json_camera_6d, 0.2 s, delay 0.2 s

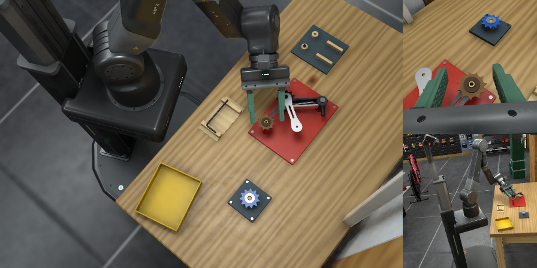R 158 -42 1070, 9 96 27, -99 7 7, 58. Camera 1109, -9 -34 -94
{"arm": {"position": [0.158, -0.042, 1.070], "rotation": [-0.047, 0.273, -0.961, -0.995, 0.075, 0.069], "gripper": 0.058}}

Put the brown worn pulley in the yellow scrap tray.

{"arm": {"position": [0.158, -0.040, 1.072], "rotation": [-0.051, 0.273, -0.961, -0.995, 0.066, 0.072], "gripper": 0.058}}
